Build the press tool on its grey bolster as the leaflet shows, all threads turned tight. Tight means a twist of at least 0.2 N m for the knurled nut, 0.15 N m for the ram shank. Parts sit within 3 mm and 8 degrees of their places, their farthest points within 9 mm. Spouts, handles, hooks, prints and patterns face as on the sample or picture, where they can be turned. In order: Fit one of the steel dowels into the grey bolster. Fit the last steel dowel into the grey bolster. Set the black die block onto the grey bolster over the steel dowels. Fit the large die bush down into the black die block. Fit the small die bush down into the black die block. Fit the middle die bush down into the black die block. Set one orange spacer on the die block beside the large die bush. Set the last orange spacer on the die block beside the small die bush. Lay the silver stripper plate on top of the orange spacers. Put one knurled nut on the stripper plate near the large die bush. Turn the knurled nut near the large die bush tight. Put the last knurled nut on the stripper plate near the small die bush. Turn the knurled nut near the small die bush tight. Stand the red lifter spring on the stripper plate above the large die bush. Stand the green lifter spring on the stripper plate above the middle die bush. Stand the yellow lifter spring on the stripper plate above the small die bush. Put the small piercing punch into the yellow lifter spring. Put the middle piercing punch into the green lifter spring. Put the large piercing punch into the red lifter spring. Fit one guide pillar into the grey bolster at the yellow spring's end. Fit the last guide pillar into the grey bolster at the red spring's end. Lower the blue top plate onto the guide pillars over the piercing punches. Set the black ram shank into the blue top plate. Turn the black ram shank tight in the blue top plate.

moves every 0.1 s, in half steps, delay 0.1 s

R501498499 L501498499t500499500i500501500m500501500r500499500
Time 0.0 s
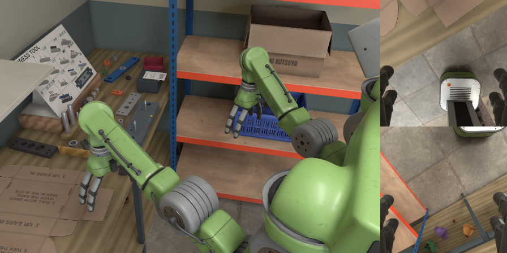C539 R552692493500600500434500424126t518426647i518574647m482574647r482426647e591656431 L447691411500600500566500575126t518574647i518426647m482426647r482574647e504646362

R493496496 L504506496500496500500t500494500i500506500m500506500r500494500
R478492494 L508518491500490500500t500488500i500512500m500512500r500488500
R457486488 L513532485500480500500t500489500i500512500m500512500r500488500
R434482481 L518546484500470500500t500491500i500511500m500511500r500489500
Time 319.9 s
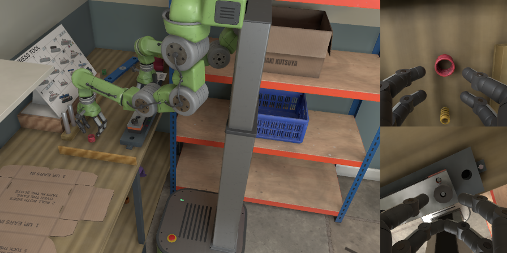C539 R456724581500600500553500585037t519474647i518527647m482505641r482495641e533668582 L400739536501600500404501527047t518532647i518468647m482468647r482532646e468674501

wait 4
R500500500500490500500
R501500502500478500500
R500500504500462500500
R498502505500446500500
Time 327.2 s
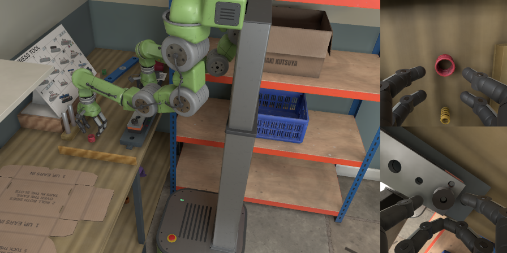C539 R456730585500600500459500591044t517470646i518530646m482505645r482495644e532677580 L400739536501600500404501527047t518532647i518468647m482468647r482532646e468674501

hold
hold
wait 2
R502488499 L501494484e504488494
R502476499 L502488468
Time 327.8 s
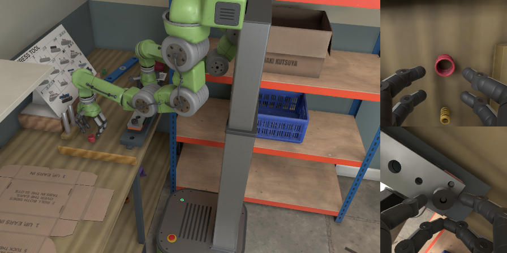C539 R456730585500600500459500591039t518472647i518528647m482505645r482495644e532676580 L400739536501600500404501527047t518532647i518468647m482468647r482532646e468674500

R501470497e496494500 L505480446
R501468493e494504501 L507478432
R495460471500490500500 L504476440
R490460447500480500500 L502484459
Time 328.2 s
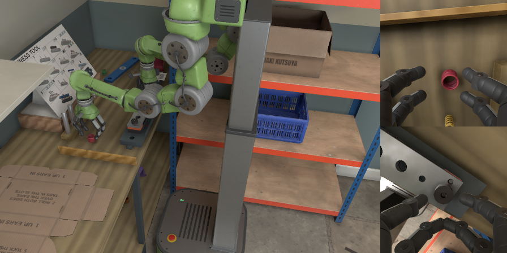C539 R456724585500600500459500591039t518472647i518528647m482505645r482495644e532675581 L400735526500600500404500527047t518532647i518468647m482468647r482532646e471672496

R484474421500470500500 L503492479
R480488405500464500500 L501498493500500500500
R478496397497462499500 L500498500
R478498395497462499500
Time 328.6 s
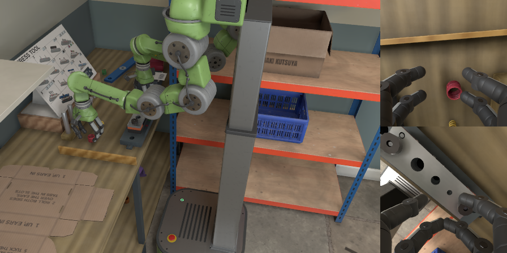C539 R453718569500600501442499581039t518472647i518528647m482505645r482496644e526672583 L401733521500600500404500527047t518532647i518468647m482468647r482532646e473672494

R481508402498464501500
R485518420498470501500
R491528451498482501500
R497532481498492501500
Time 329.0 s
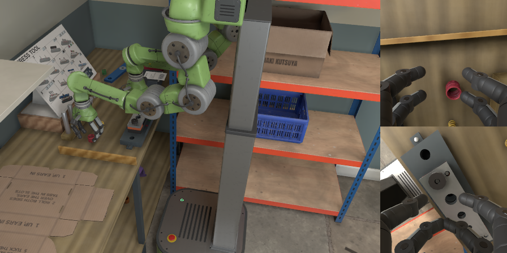C539 R448721548500600501422500562039t518472647i518528647m482505645r482496644e515674581 L400733521500600500404500527047t518532647i518468647m482468647r482532646e473672494

R501522497
hold
R501500502
hold
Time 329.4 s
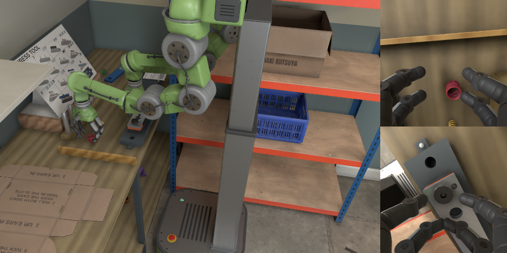C539 R447725547500600500421500561039t518472647i518528647m482505645r482496644e515675581 L401733521500600500404500527047t518532647i518468647m482468647r482532646e473672494

hold
hold
hold
R503510501e503494501 Le500488500
R503520501e503500501 Le500486500
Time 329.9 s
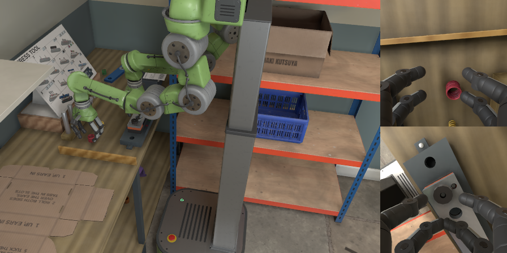C539 R447725547500600500421500561039t518472647i518528647m482505645r482496644e515675581 L401733521500600500404500527047t518532647i518468647m482468647r482532646e473672494

R502522499
R502520499
R502510499
hold
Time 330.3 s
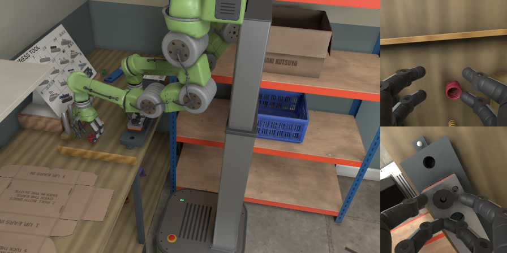C539 R448729547500600500421500561039t518472647i518528647m482505645r482496644e516676581 L401733521500600500404500527047t518532647i518468647m482468647r482532646e473670494

hold
hold
Rt500505500i500495500m500500502r500500502
Rm500501502r500499502
Rt500505500i500495500
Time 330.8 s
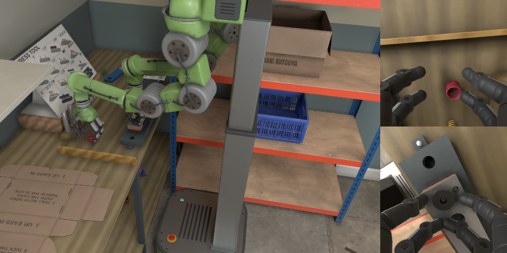C539 R448730547500600500421500561035t518475647i518526647m482506646r482494646e516676581 L401733521500600500404500527047t518532647i518468647m482468647r482532646e473670494

Rt500505500i500495500
R502498499500506500500t500505500i500495500
R504498498500514500500t500505500i500495500
R505500497500522500500t500501500i500499500m500500499r500500499
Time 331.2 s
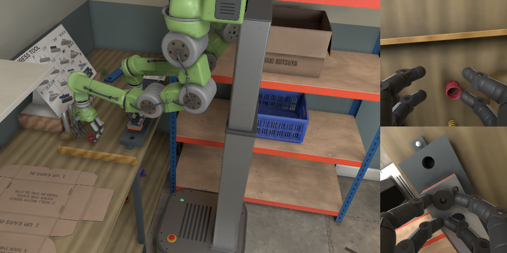C539 R448730547500600500424500565025t518480647i518521647m482507647r482493647e516676581 L401733521500600500404500527047t518532647i518468647m482468647r482532646e473670494

R505500496500532500500t500514494i500481492m500481490r500518490
R506500495500548500500t500526487i500463480m500465476r500535476
R507500492500562500500t501535479i500453468m500456463r500543463
R506498490500570500500t501534480r500543464
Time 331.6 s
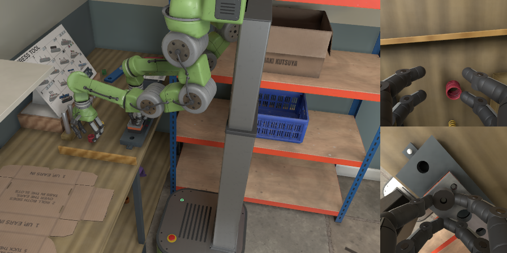C539 R449730546500600500444500583022t517482646i518519646m482505646r482495645e516674581 L401733521500600500404500527047t518532647i518468647m482468647r482532646e473670494

R501496488499566503500i500455471r500543465
R496496491499542503500m500457464
hold
R491496495
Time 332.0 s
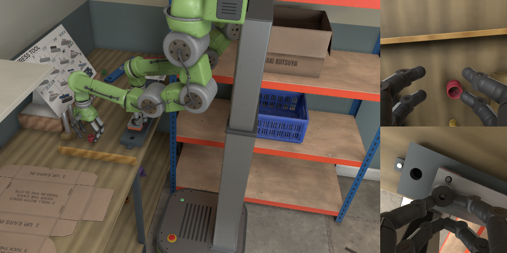C539 R451730545500600500477500597018t516483645i518517645m482504645r482496645e517672582 L401733521500600500404500527047t518532647i518468647m482468647r482532646e473670494

hold
Rt502514493i499474487
Rt500483499i500511499
Rt500481499i500509499
R496496495500502500500t500480498i500510498
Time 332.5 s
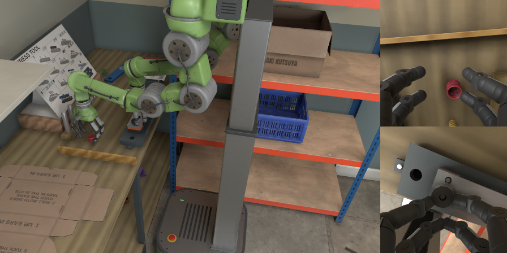C539 R450730544500600500478500597028t516476645i518520644m482504645r482496645e517672581 L401733521500600500404500527047t518532647i518468647m482468647r482532646e473670494

Rt501495500i500510500r500542465
Rt502505502i500504502
Rt502509502i500501502
Rt501506502i500498502
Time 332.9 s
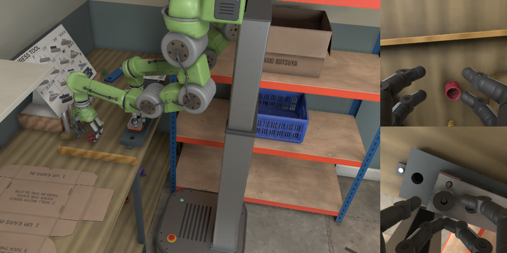C539 R449730544500600500478500598047t517467645i518530645m482504645r482496645e516672581 L400733521500600500404500527047t518532647i518468647m482468647r482532646e473670494

Rt501503501
hold
hold
hold
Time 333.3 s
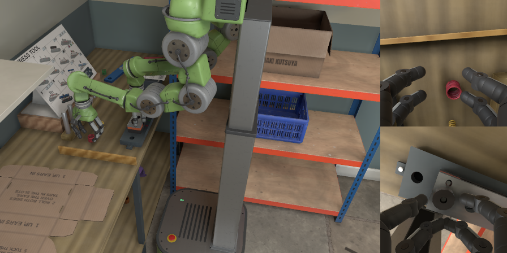C539 R449730544500600500478500598040t518472647i518528646m482504645r482496645e517672581 L400733521500600500404500527047t518532647i518468647m482468647r482532646e473670494

R503488501
R503478501
R502474499
R502476499
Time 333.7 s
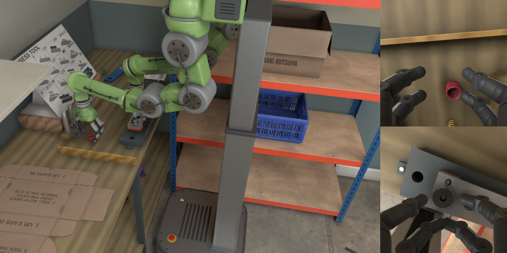C539 R449727544500600500478500598040t518472647i518528646m482504645r482496645e517671581 L401733521500600500404500527047t518532647i518468647m482468647r482532646e473670494

R500484500
hold
hold
R500482504t500504500i500495500m500473480r500527481 L502500517
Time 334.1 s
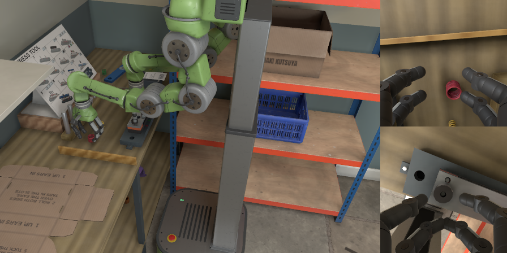C539 R449724544500600500478500598040t518472647i518528646m482504645r482496645e516670581 L401733521500600500404500527047t518532647i518468647m482468647r482532646e473670494

R497468513501496502500t500499500i500500501m500512499r500487500 L501504538
R484466539504484503500t500499500i500501500m500526501r500474501 L497506562
R466472568508474503500 L497510575
R456486588513466503500r500482502 L498518559
